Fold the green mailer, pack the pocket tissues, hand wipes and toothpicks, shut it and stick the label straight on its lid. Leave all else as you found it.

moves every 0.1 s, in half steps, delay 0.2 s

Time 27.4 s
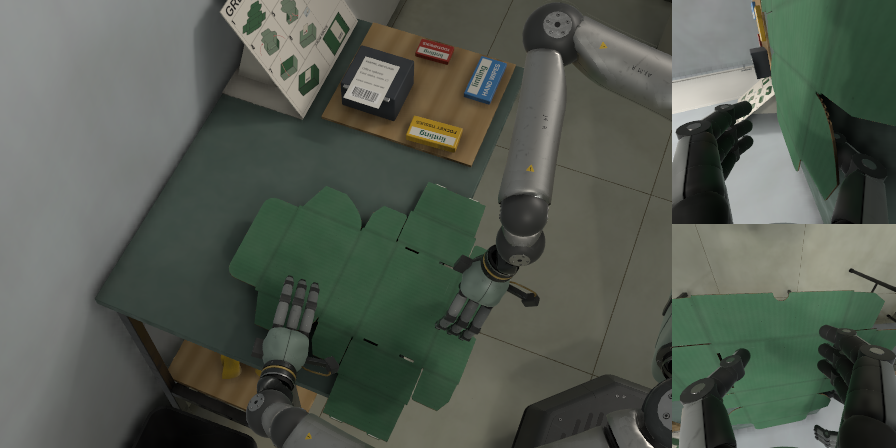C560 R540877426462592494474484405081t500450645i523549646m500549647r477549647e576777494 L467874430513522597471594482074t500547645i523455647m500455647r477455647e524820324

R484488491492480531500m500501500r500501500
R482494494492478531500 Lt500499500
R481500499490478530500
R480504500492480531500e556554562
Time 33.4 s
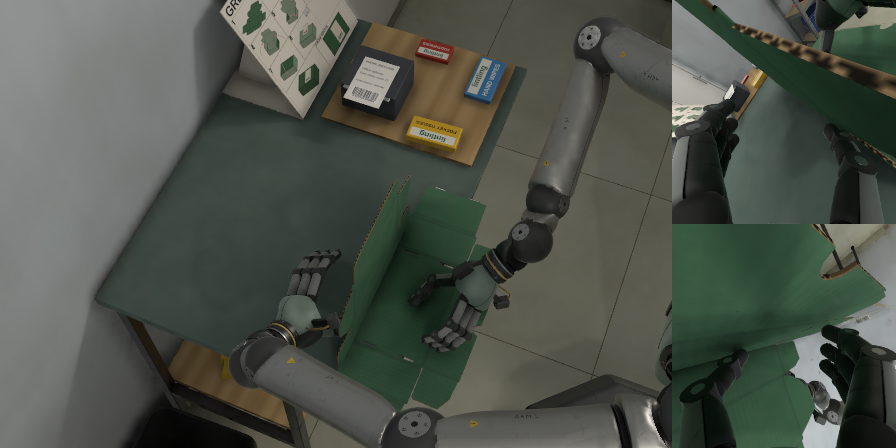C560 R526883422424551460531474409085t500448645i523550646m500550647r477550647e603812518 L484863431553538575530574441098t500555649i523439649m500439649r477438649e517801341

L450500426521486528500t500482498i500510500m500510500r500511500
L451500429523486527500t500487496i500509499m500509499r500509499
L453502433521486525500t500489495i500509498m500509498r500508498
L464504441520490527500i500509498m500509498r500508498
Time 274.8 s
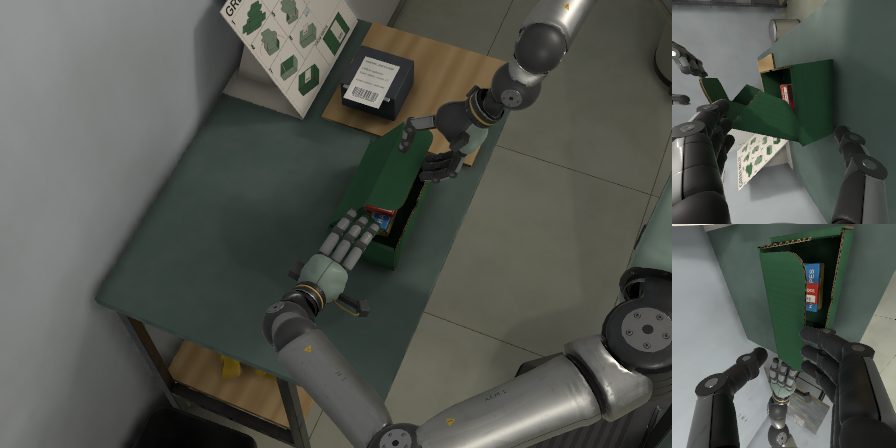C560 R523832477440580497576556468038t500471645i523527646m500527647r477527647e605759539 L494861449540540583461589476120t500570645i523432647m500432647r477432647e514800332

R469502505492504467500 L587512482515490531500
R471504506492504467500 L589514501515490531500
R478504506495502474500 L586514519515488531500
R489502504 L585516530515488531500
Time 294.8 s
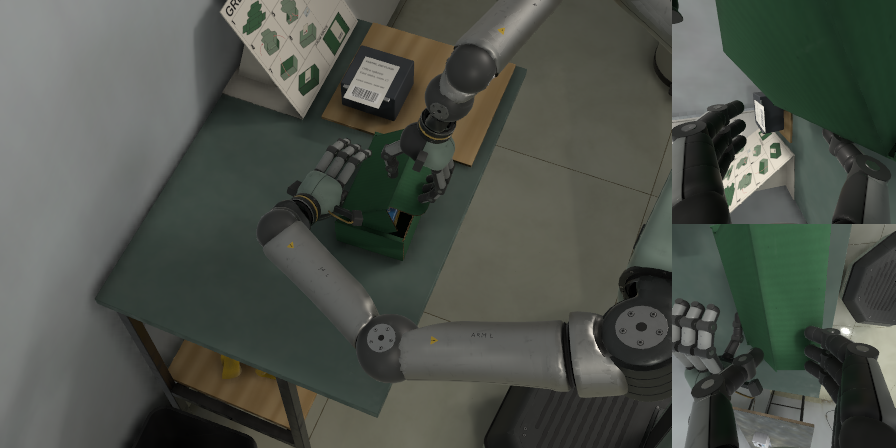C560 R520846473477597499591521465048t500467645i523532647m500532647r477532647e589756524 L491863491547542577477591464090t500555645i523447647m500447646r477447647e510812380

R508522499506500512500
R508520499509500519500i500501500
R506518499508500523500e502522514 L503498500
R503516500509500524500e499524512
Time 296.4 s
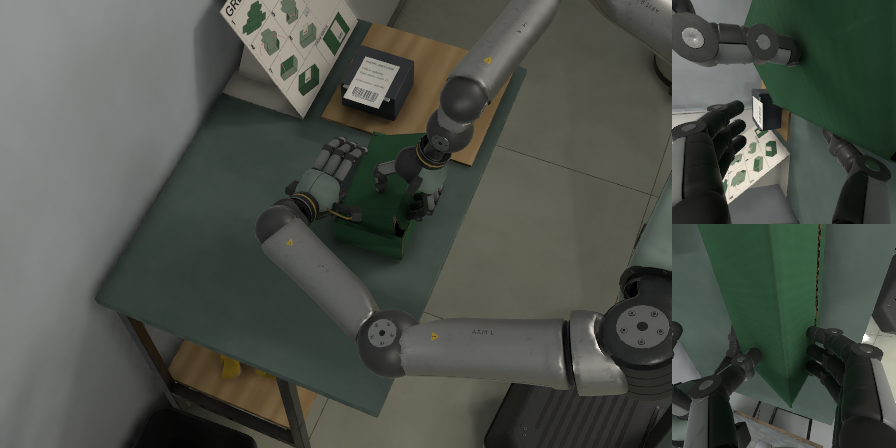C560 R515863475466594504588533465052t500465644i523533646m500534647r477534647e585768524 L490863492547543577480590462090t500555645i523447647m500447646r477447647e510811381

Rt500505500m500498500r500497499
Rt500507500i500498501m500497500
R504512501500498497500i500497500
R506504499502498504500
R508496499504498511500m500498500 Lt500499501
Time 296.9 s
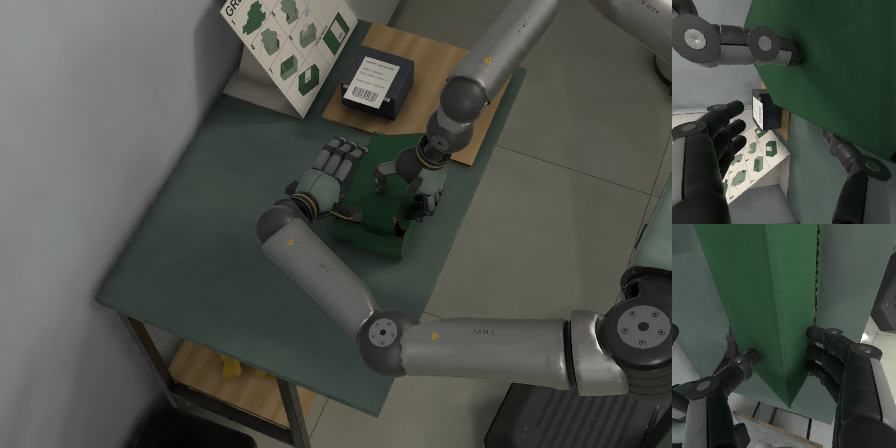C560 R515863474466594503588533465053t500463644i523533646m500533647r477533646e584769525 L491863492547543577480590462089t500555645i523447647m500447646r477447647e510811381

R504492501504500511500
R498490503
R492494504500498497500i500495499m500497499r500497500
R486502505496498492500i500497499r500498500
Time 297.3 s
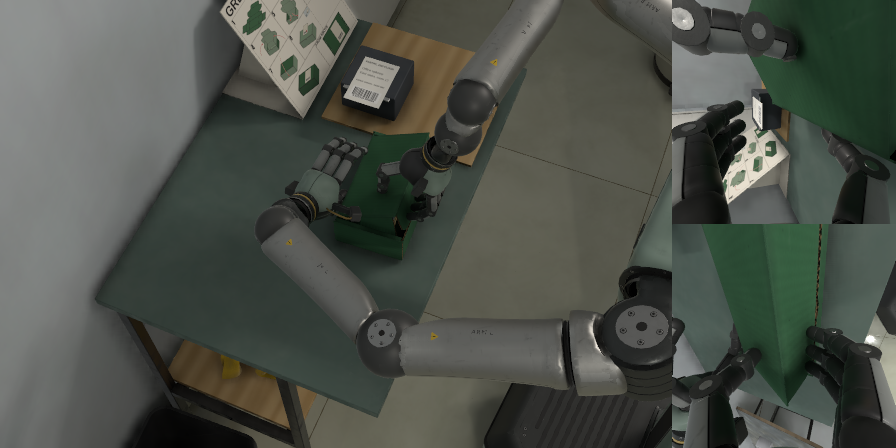C560 R516862474461592506586539467050t500465645i523533647m500533647r477532646e585768525 L490863492547543577480590462089t500554645i523447647m500447646r477447647e510811381

R489508504496500492500t500502500i500497500m500498500
R496514502496500492500t500500501i500498500m500499500r500499500 Lt500499500
R504516501495500486500t500499500i500499500
R507514498493500482500t500499500m500499500r500499500 Lt500499499
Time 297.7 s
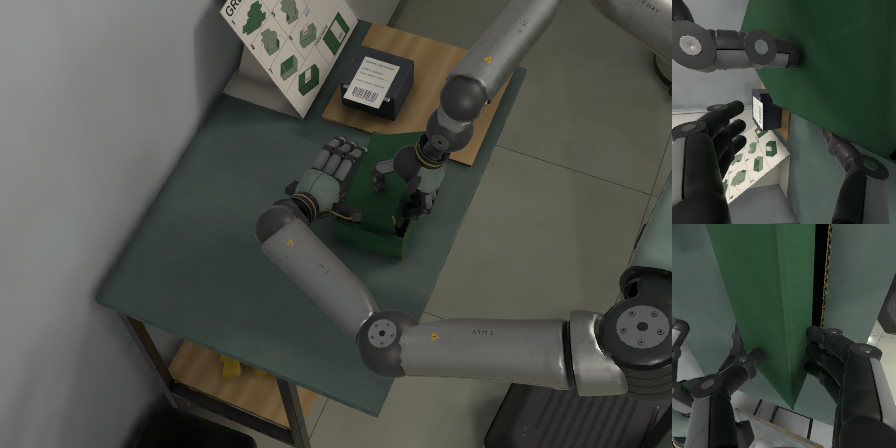C560 R513862475464593504587535467047t500468644i523533646m500533646r477532646e585769525 L490863492547543577480590462089t500555646i523447647m500447646r477447647e510811381

R506510499t500498500r500499500
Rm500499500 Lt500500499
R502504501500500497500
Rt500501501i500496500m500497500r500497500
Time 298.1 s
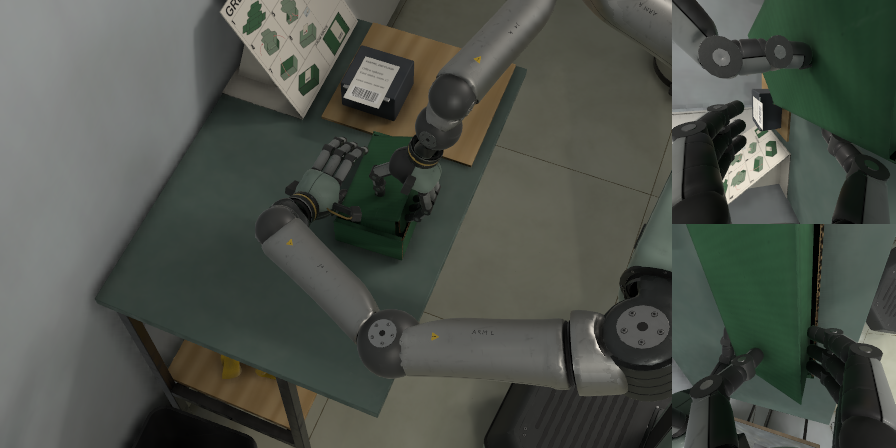C560 R514864475472596501590526466050t500467644i523534647m500534647r477533647e583770524 L490863492547543577480590462089t500554645i523447647m500447646r477447647e510811381

Rt500503500i500495499m500496499r500496499
R502502501498500496500r500495499
R506500499493500485500
R510500497490500473500e485498479
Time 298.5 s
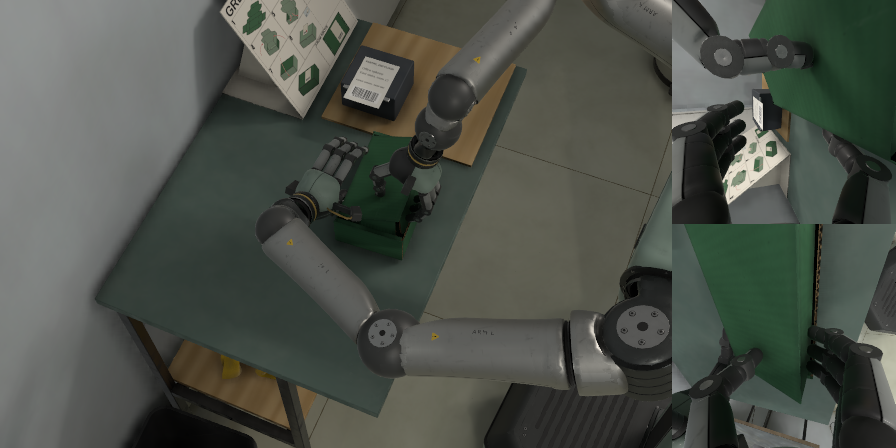C560 R514865475473596501590526466050t500466644i523535647m500534647r477534647e583770524 L491863492547543577480590462090t500555644i523447647m500447646r477447647e510811381

R512504497488500466500t500502501i500497500m500498500r500497500 L498496496t500499501
R512508497488500466500t500503500i500499500r500498500 L492494494
R510512497488500469500t500503500r500499500 L486494495
R510516497489500472500t500503500r500501500 L488494496t500501500
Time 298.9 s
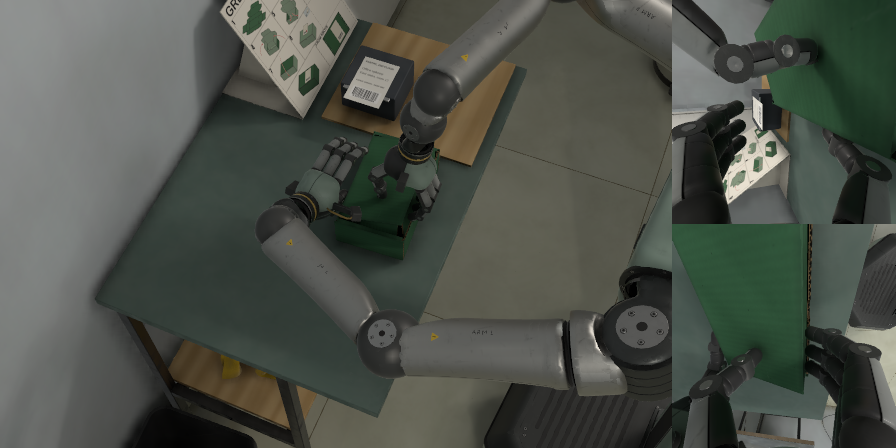C560 R516865474488599495593509465049t500465644i523531646m500532646r477531646e581770520 L490863492547543577481590462089t500555645i523447647m500447646r477447647e510811381

R508518499489500474500t500500501i500502500m500502500r500502500e470512456 L488494496t500501500
R506518499489500477500t500499500e473506455 L491496496
R503498500500500500500r500502500e498504499 L506498499
R507500498504500508500
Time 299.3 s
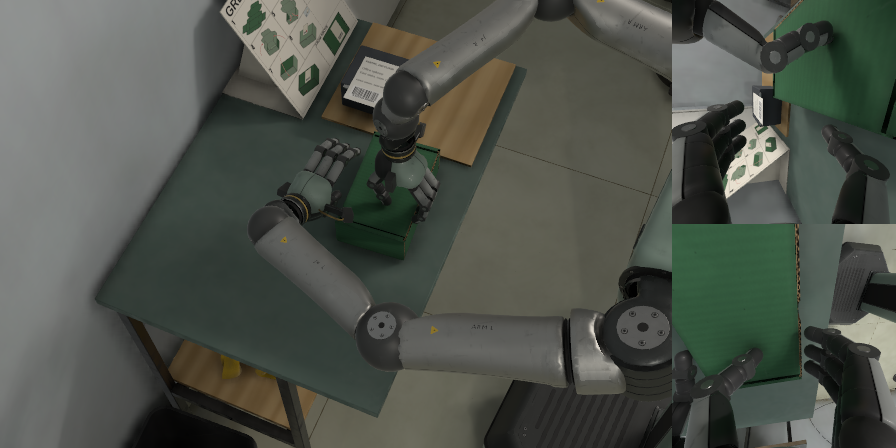C560 R517868474509599487593487465047t500466645i523531646m500531646r477531646e576772513 L487862490547543577481590462089t500554645i523447647m500447646r477447647e510809383

hold
hold
hold
R503502500
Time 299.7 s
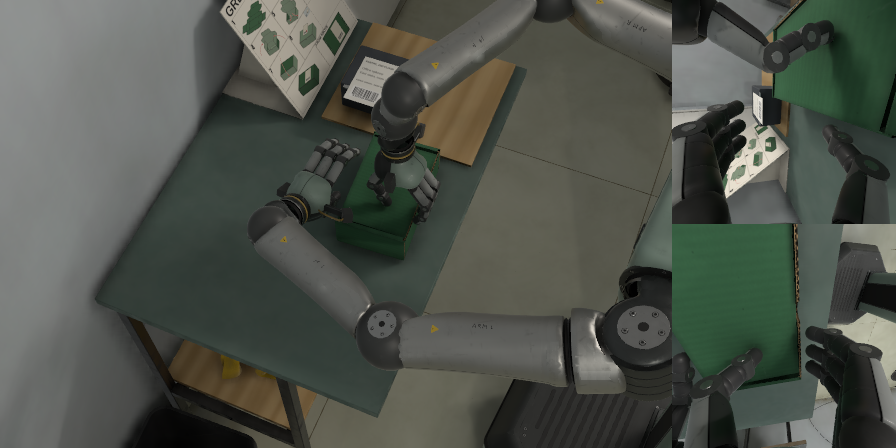C560 R517868474508599488593488464050t500466645i523533646m500533646r477533646e576772513 L487862490547543577481590462089t500555645i523447647m500447646r477447647e510809383

R503506500
R504510501t500499501i500500501
R504512501 L503498500
R504512501
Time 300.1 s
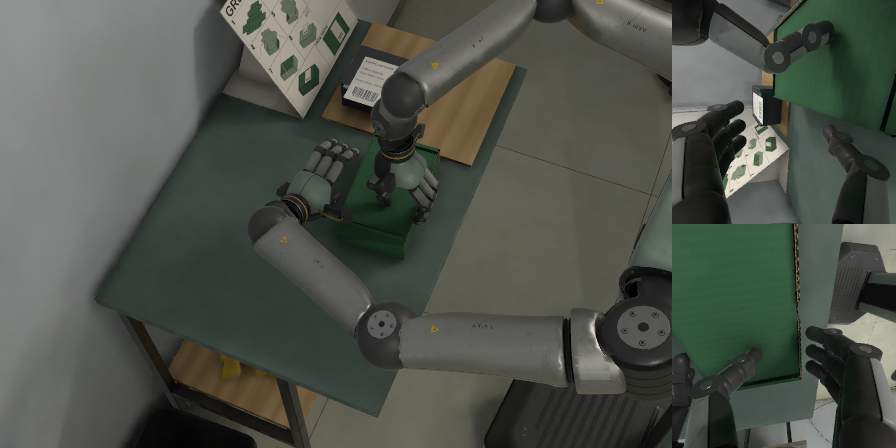C560 R517868474508599488593488464049t500466644i523533646m500533646r477533646e576772513 L487862490547543577481590462089t500555645i523447647m500447646r477447647e510809383

hold
hold
Rt500496502
R507508500t500494502i500501500m500501500r500501500 L504496501500498500500t500498500i500502500m500502500r500501500
R512484504497500498500t500490502i500505500m500505500r500505500 L503478502505490504500t500495500i500505500m500506500r500505500
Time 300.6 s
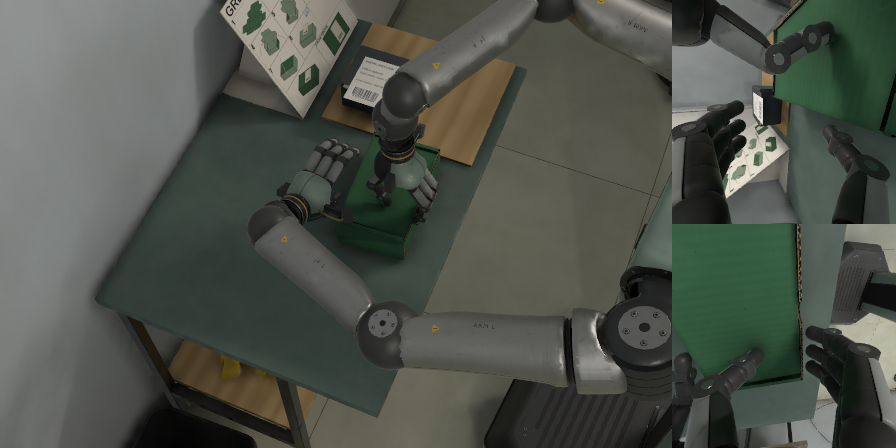C560 R517868474507599488593490464048t500468644i523533647m500533646r477533646e576773513 L487862490547543577481590462089t500555645i523447647m500447646r477447647e510809384

R520456510496500499500t500488501e518466516 L498458503510478507500t500491500i500508500m500509500r500508500
R534428518495502504500t500493500e540442537 L494446501511472508500t500489500i500510500m500511500r500511500
R551422528495504506500t500499499e559448558 L499444502513476509500i500511500m500512500r500511500
R562438548494506508500t500502499e571468572 L514460515514490518500t500493500i500512500m500512500r500512500
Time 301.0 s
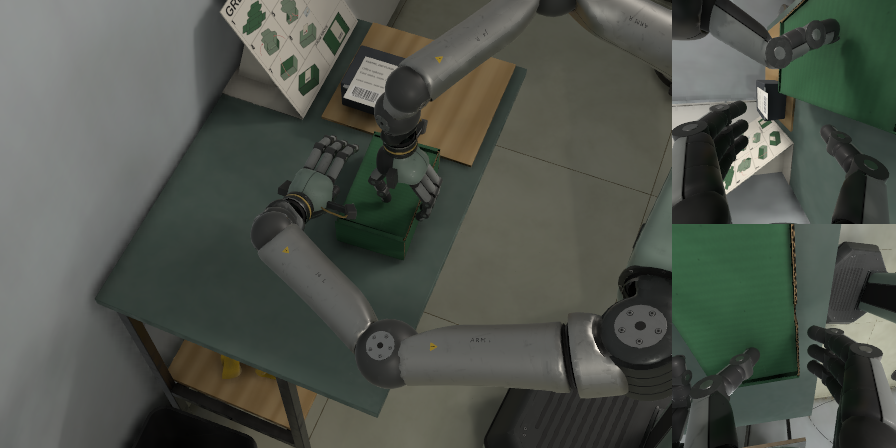C560 R518864475507599487593489465058t500460646i523536647m500536646r477536646e578769516 L486858491540541582482591463081t500551645i523451647m500452646r477451647e510813375

R560458567494504508500e579484575 L529482531511506528500t500495500i500512500m500510500r500512500
R557466577494504508500e584490572 L533492539511512533500t500494500i500505500m500505500r500505500
R557470577495504506500e584492562 L531492535511514533500t500492500i500505500m500504500r500505500
R560468574495504506500e590492556 L533492532511516533500t500496500m500502500
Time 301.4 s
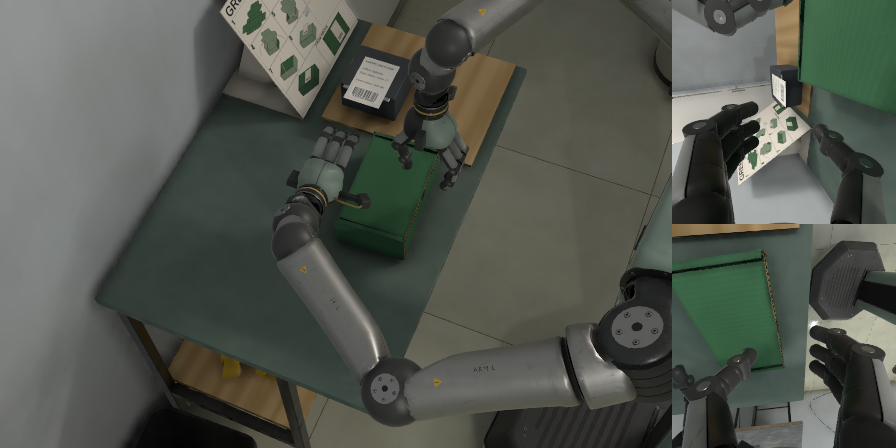C560 R530851485500599484592494462061t500459645i523538647m500538646r477538646e594761531 L488849494528538588472591470059t500543645i523464647m500465646r477464647e511817366

R561468572495502506500 L533490529513516537500t500495500
R561468575495502506500 L523494519518524556500t500499500i500501500r500501500
R555472570495504506500 L506496505526532576500t500494499i500503500m500503500r500503500
R532482541 L500498497527538585500t500498500i500501500m500501500r500501500
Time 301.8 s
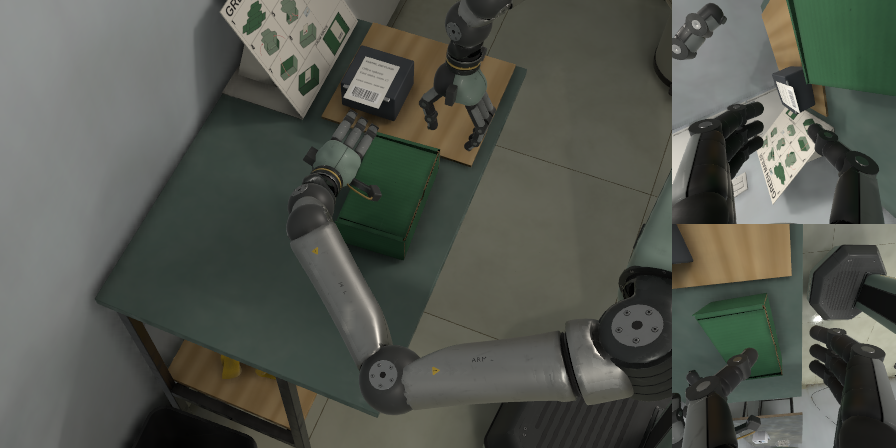C560 R542844502494598480591497459060t500460645i523538647m500538646r477538646e614759545 L494848502528538588447582482050t500537645i523469647m500469646r477468647e510817369

R511494513 L500500497528538587500t500498500
L498500496529538589500t500499500i500499500m500499500r500499500
L501500496529538586500
L502496497529540589500
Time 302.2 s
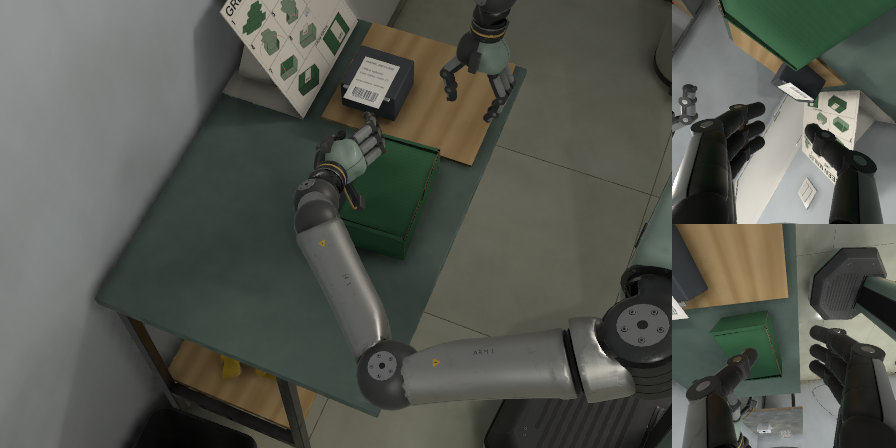C560 R549840512490597478591499458060t500460645i523538647m500538646r477538646e627760550 L495847503527538588407536513046t500534645i523470647m500470646r477470647e509812369

L502498497528540590500
L501498498529538589500
L501498498529538589500e495468504
L501498498529538589500
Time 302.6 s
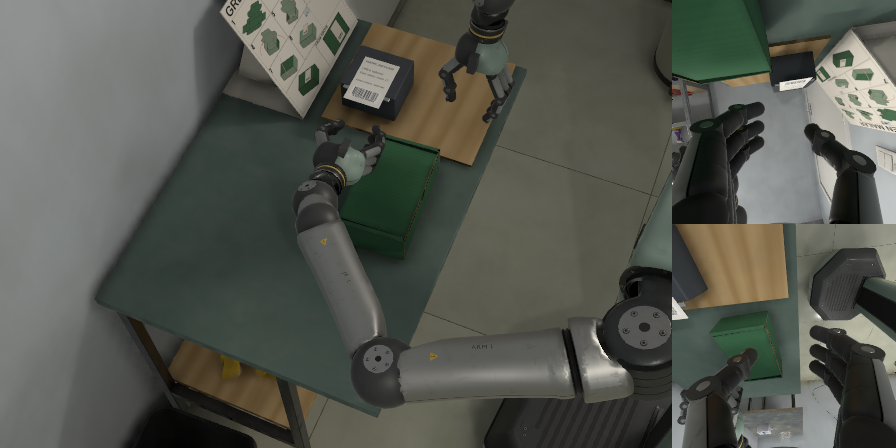C560 R549840512491597478591499458060t500460645i523538647m500538646r477538646e627760550 L495848503528538588415467541046t500533645i523469647m500469646r477469647e507806368

L501498498528538587500
L501500498528538587500
L501498498527536582500
L502498497516522552500
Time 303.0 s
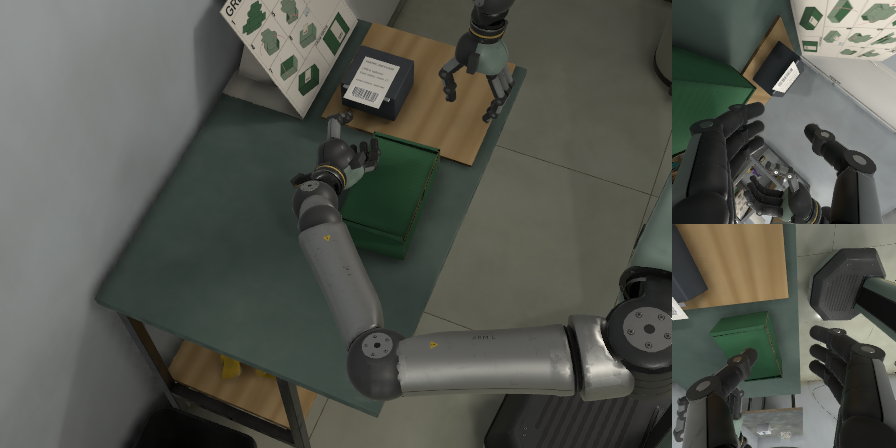C560 R549840512491597478591499458060t500460645i523538647m500538646r477538646e627760550 L495848503528538588468417545046t500533645i523469647m500469646r477469647e506799369

L502498497506508519500
R502498497
hold
hold
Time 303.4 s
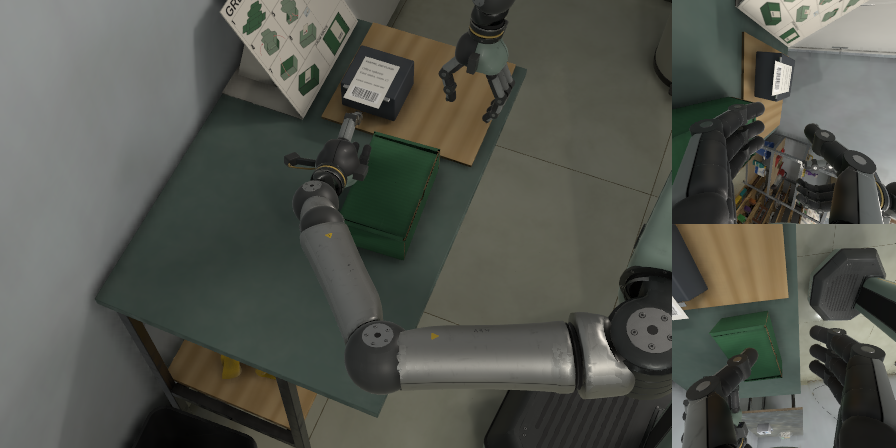C560 R549840512491597478591499458060t500460645i523538647m500538646r477538646e627760550 L495848503527538588512407536046t500533645i523469647m500469646r477469647e506796369

hold
L501498498
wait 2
L501498498 B504501496
B513502486
B525503475
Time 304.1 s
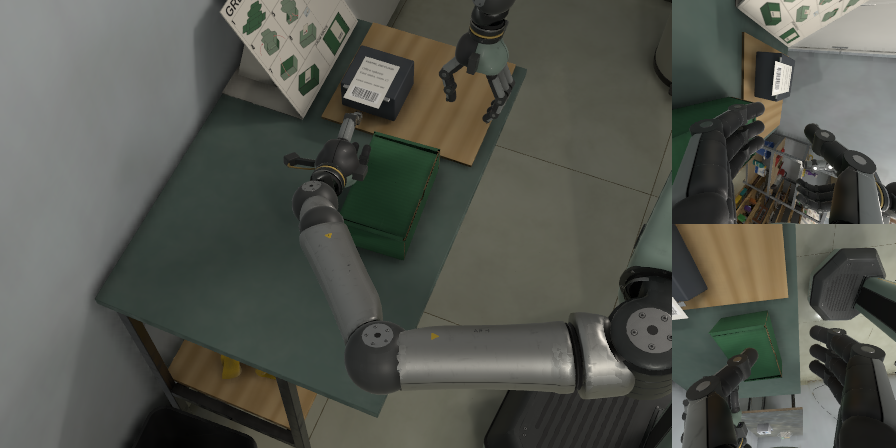C560 R549840512491597478591499458060t500460645i523538647m500538646r477538646e627760550 L495848503528538588511407536046t500533645i523469647m500469646r477469647e506796369

B533504467
B533504467
L500500500 B525503474
R508494493500500503500 B513502487
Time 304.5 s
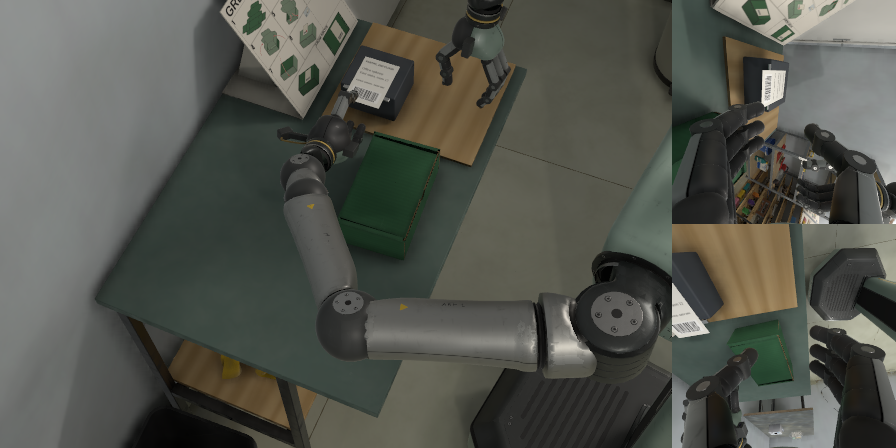C560 R546840523489597479587499451060t500460645i523538647m500538646r477538646e627760553 L492848518534538586514407535046t500533645i523469647m500469646r477469647e495796382

hold
hold
hold
hold
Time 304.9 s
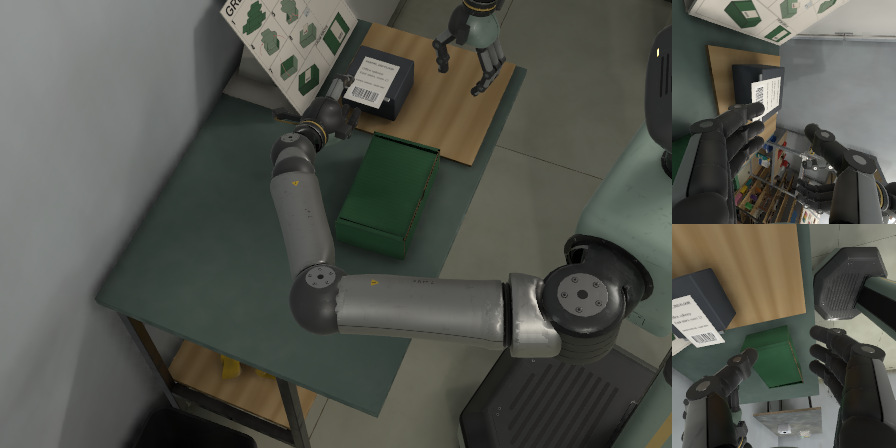C560 R546840527487597479585500448060t500460645i523538647m500538646r477538646e628760557 L492847524537538585515407535046t500533645i523469647m500469646r477469647e487795390

hold
hold
hold
hold
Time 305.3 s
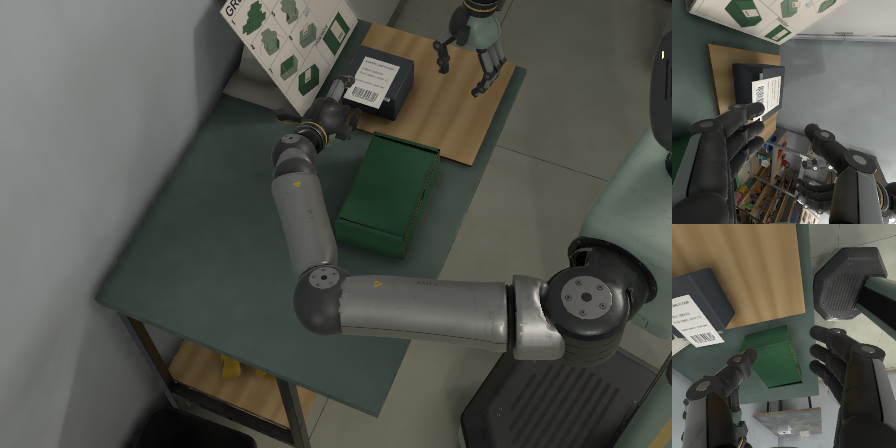C560 R545841528488597479585499448060t500460645i523538647m500538646r477538646e628760556 L491848525537538585515407535046t500533645i523469647m500469646r477469647e488796391

hold
L496542489
L493580482
L495564484
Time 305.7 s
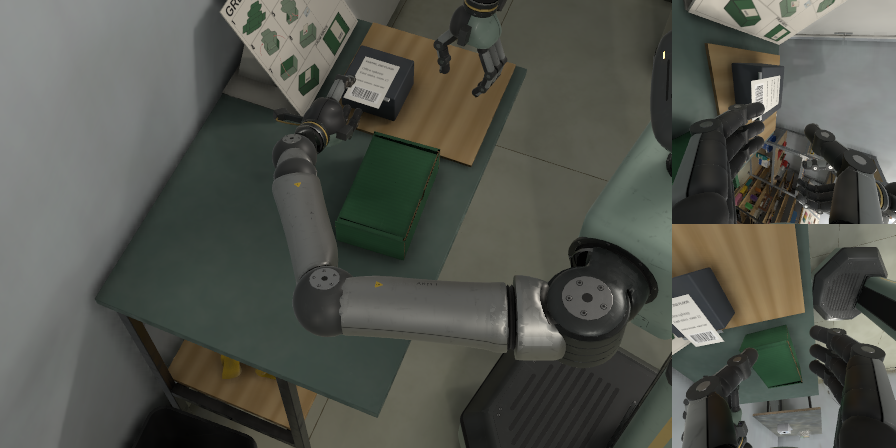C560 R546840527487597479585500448060t500460645i523538647m500538646r477538646e628760556 L491848524537538585515407534046t500533645i523469647m500469646r477469647e487796391

hold
hold
L505498496
L504502501503500500500t500498500i500502500m500501500r500502500
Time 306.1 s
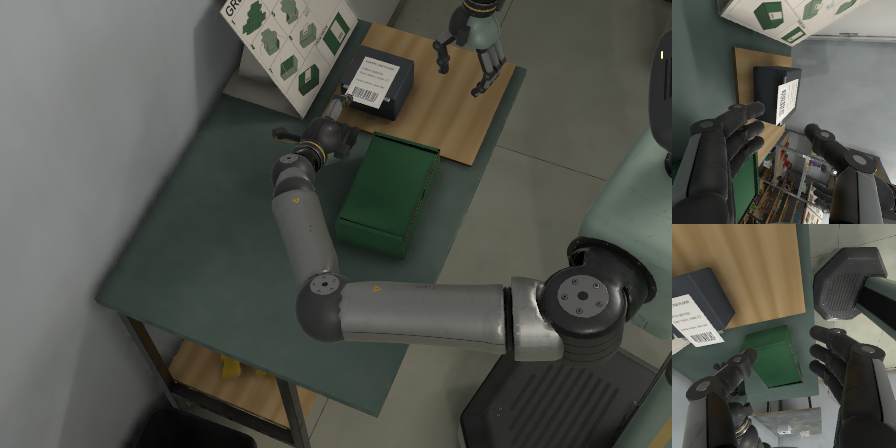C560 R546840527488597479585500448060t500460645i523538647m500538646r477538646e628760556 L490859522537538585515407534046t500533645i523469647m500469646r477469647e488801391

L510518517510500497500t500495500i500506500m500505500r500506500
L517534535515500493500t500491500i500509500m500508500r500509500
L521540543519500491500t500489500i500511500m500511500r500511500
L521536543519500491500t500495500i500505500m500505500r500506500
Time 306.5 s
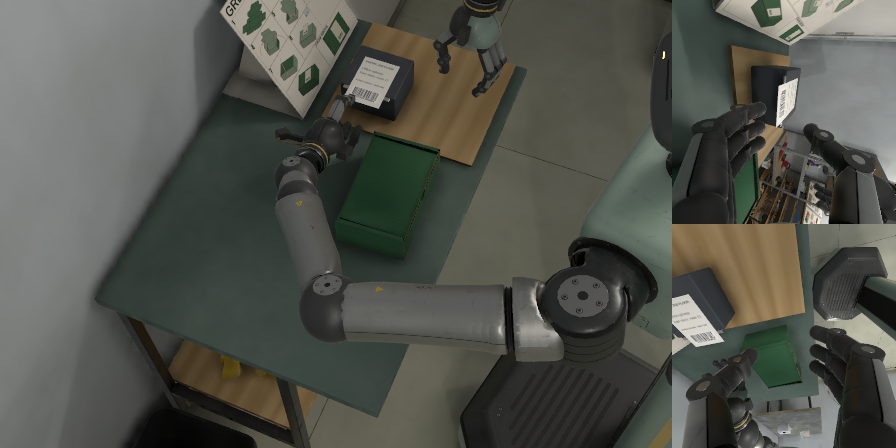C560 R546840527488597479585500448060t500460645i523538647m500538646r477538646e628760556 L492862525538533586514406530041t500531645i523472647m500472646r477472647e489804392

L518522533514500495500t500495500i500505500m500505500r500505500
L514506525507500498500i500501500m500501500r500502500
L513502522506498499500t500495498i500503499m500502499r500503499
L512502521504498498500t500497500i500501500m500502500r500501500
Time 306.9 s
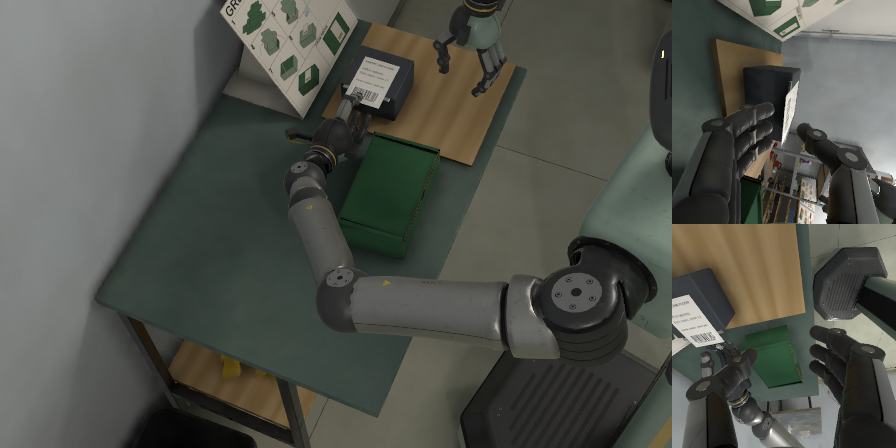C560 R546840527488597479585500448060t500460645i523538647m500538646r477538646e628760556 L495868533540522589509402520026t500523645i523480647m500479646r477481647e494816400

L508502513t500498500i500502500m500501500r500502500
Lt500496499i500503499m500502500r500503499
Lt500501500i500501500m500499500r500500499
Lt500499500i500501500m500501500r500502500
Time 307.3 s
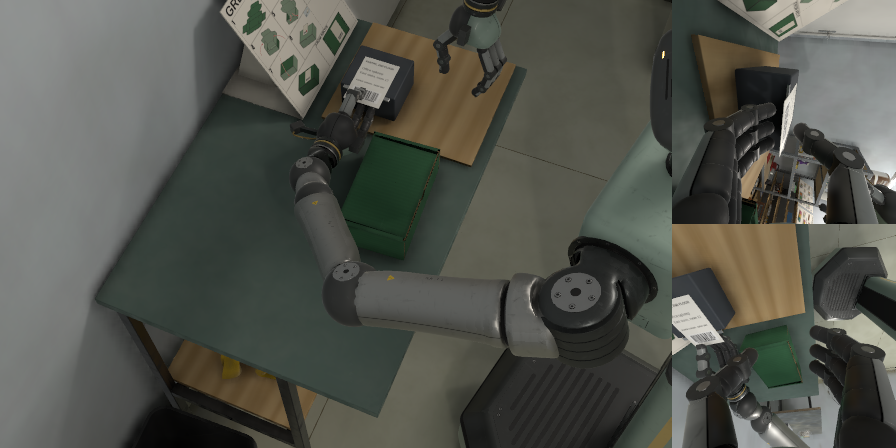C560 R546840527488597479585500448060t500460645i523538647m500538646r477538646e628760556 L497869537539520590508402518021t500520645i523482647m500481646r477483647e496819405

Lt500497501i500504501m500504501r500503501
hold
Lt500496500i500505500m500505500r500505500
Lt500495500i500506500m500506500r500506500
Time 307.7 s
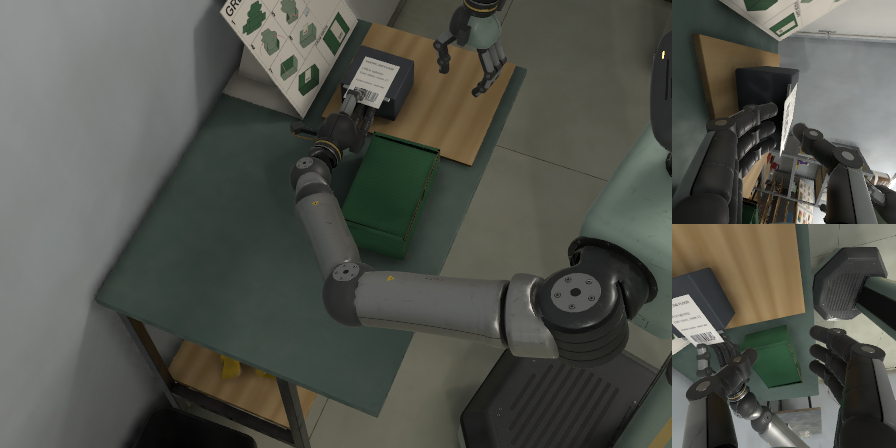C560 R546840527488597479585500448060t500460645i523538647m500538646r477538646e628760556 L497869537539520590508402518017t500518645i523485647m500483647r477485647e496819405

Lt500495500i500506500m500506500
Lt500495500i500506500m500506500r500505500
Lt500495500i500506500m500506500r500506500
Lt500495500m500506500
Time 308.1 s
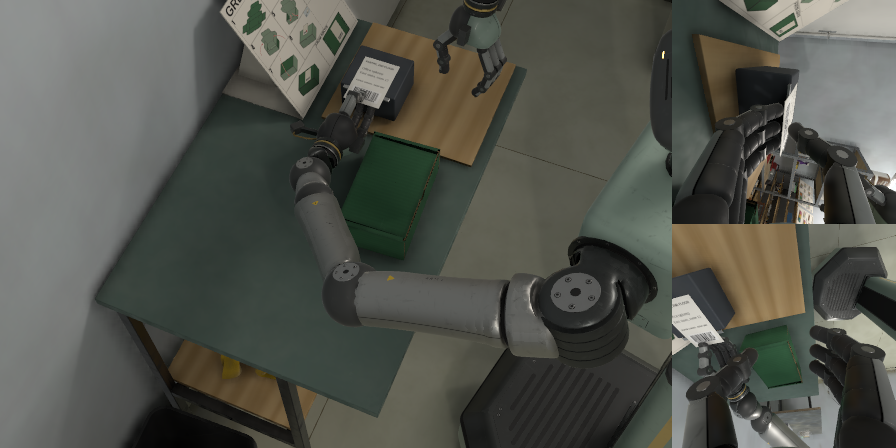C560 R546840527488597479585500448060t500460645i523538647m500538646r477538646e628760556 L497869537539520590508402518006t500513645i523491647m500489647r477491647e496819405

Lt500495500
Lt500499499i500502499m500502499r500501499
Lt500497498i500503499m500503498r500502499
Lt500494497i500504498m500505497r500503498
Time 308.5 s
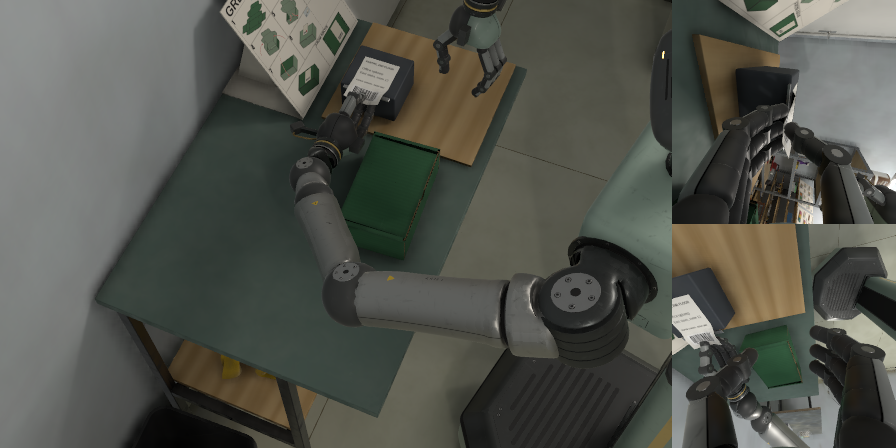C560 R546840527488597479585500448060t500460645i523538647m500538646r477538646e628760556 L497869537539520590508402518000t500509645i523496647m500494648r477495647e496819405

Lt500492496i500504498r500504498
Lm500505498
Li500502499
Lt500494498m500507498
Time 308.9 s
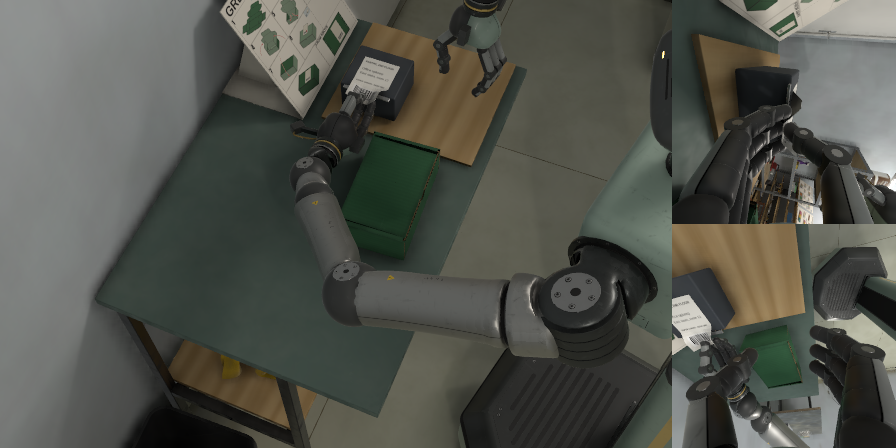C560 R546840527488597479585500448060t500460645i523538647m500538646r477538646e628760556 L497869537539520590508402518000t500508644i523499645m500493647r477498645e496819405

Lm500507497r500501500
Lt500495498
L501494498m500508497
L503478502495500504500
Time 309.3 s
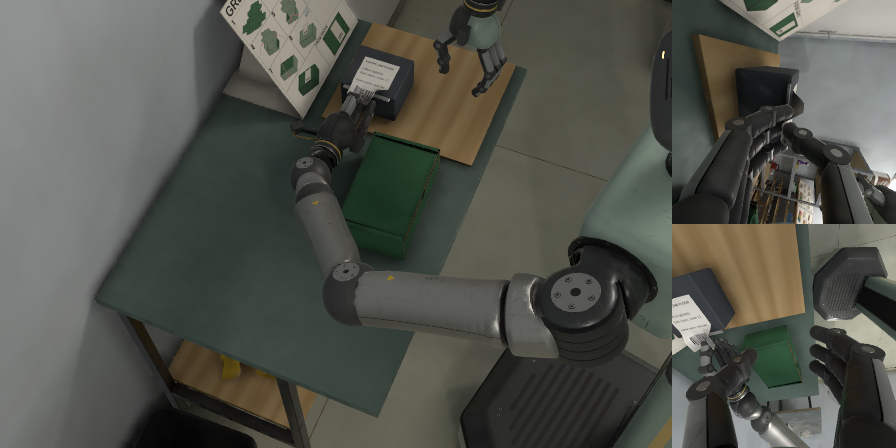C560 R546840527488597479585500448060t500460645i523538647m500538646r477538646e628760556 L497869537539520590508402518000t500507644i523500645m500493647r477499645e496819405

L504462508488500506500
L506452512481500509500
L506452512477500511500
L508452513474500511500
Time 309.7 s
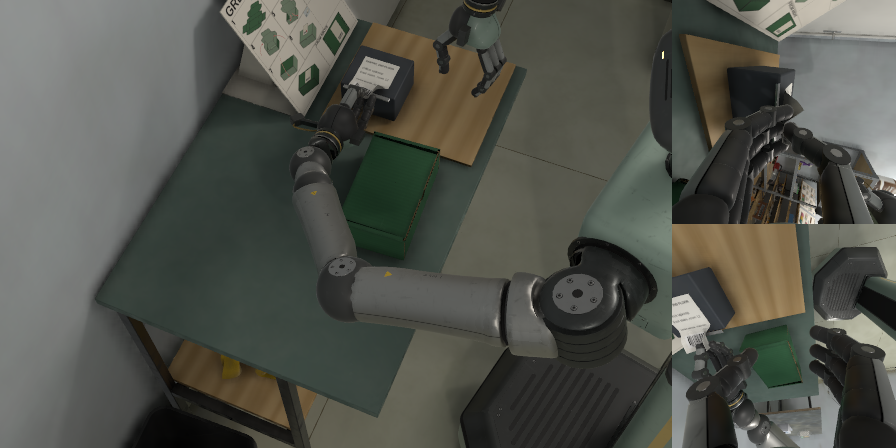C560 R546840527488597479585500448060t500460645i523538647m500538646r477538646e628760556 L497864538539526588510404524000t500507644i523501645m500493647r477500645e494814405

L506454512474500511500m500506497
L507452510483500510500m500508497
L510458507491498506500
L512464501499486502500
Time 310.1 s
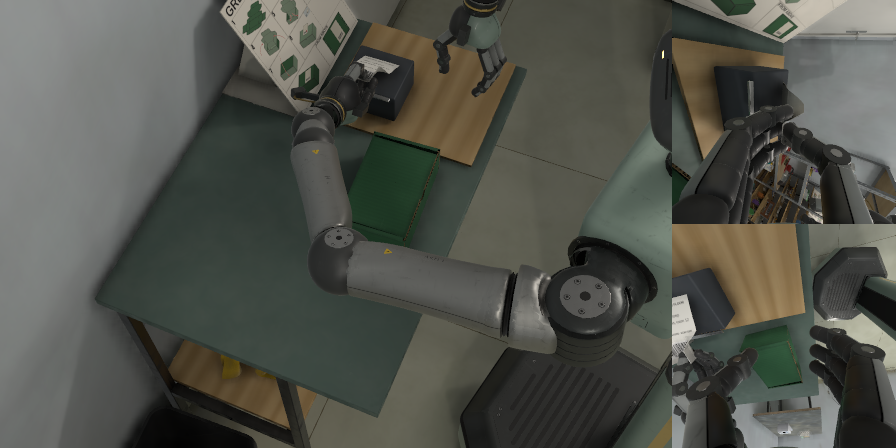C560 R546840527488597479585500448060t500460645i523538647m500538646r477538646e628760556 L499854541536544582518410541000t500507644i523501645m500493647r477500645e492799408

L516472492506472502500
L519482487509466502500
R498498503 L521488485510464503500
R481498536500508500500 L521496488510464503500
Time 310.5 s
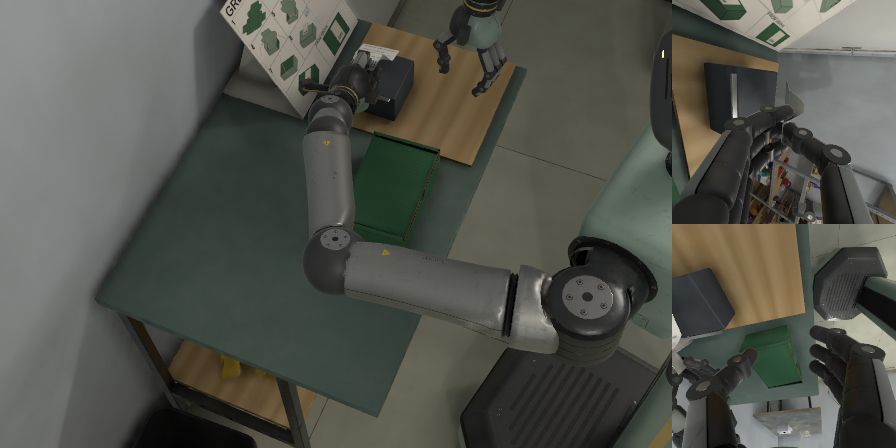C560 R546840527488597479585500448060t500460645i523538647m500538646r477538646e628760556 L501848542523545586514411542000t500507644i523501645m500494647r477500645e491794405

R462500569500516500500 L520502490509464502500e500520493
R451500586500520500500 L520504490509464502500
R450500588502520501500 L520504490509464502500
R453498587502520501500 L521504488510464503500
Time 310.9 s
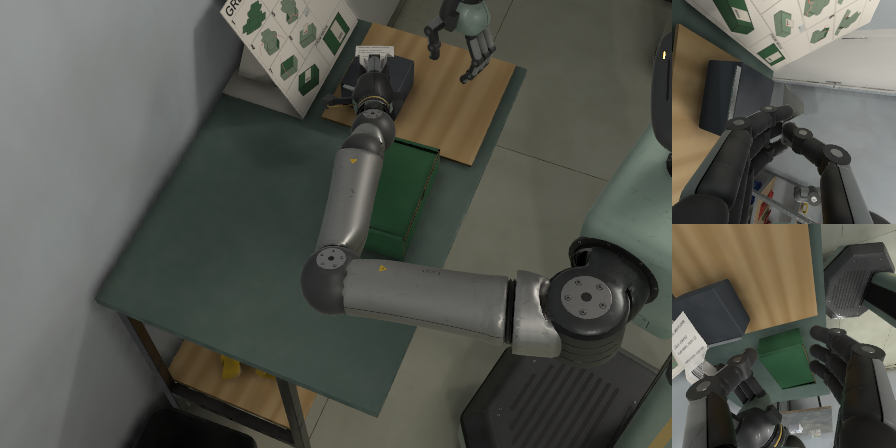C560 R540840537486597480581499441060t500460645i523538647m500538646r477538646e625760556 L505847539498539592504408539000t500507644i523501645m500494647r477500645e489798400

R453496584503518500500 L520502490509464504500
R451496586503518500500 L520504490508464503500
R453496580502518501500 L520502490509464502500
R473498550502512501500 L520504490510464503500
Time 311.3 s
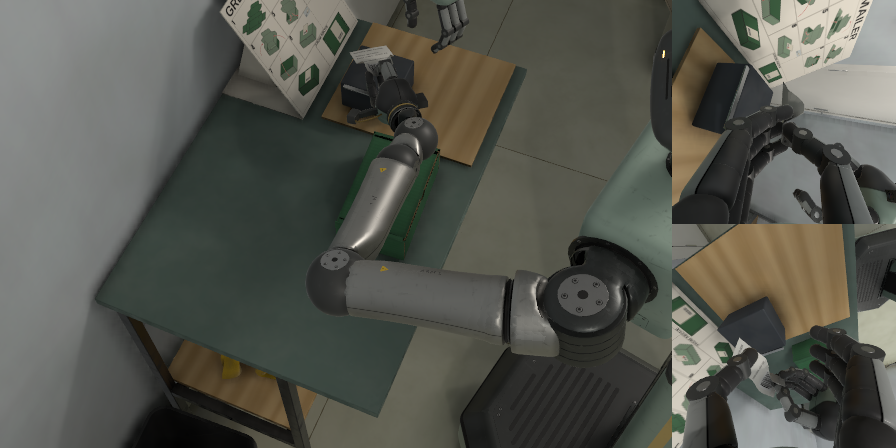C560 R529840557484597482572499431060t500460645i523538647m500538646r477538646e615761554 L508848538473533591496406533000t500507644i523501645m500494647r477500645e491804402

L519502491509462504500
L522502491509462504500
R502496497 L522500491510464503500m500509496
L516500492510464503500
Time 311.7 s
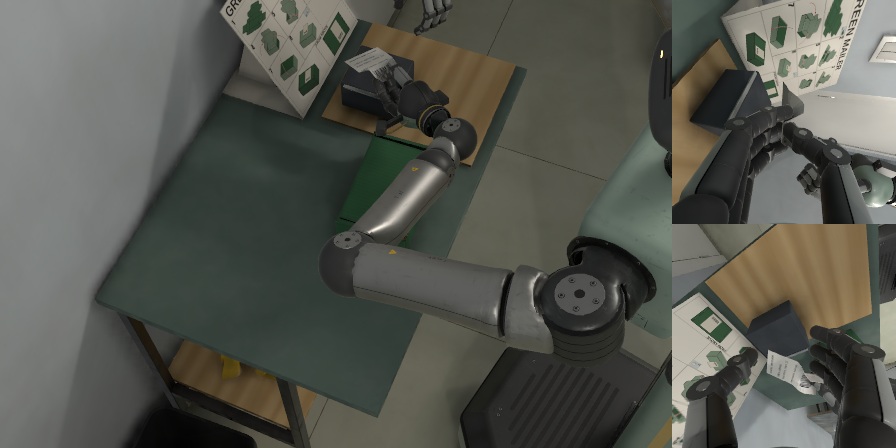C560 R523840566482597483567499426060t500460645i523538647m500538646r477538646e606762550 L512849536449527582489404525000t500507644i523501645m500494647r477500645e496809412

L513498492508464503500
L509496494506478502500
hold
L500494497502498501500
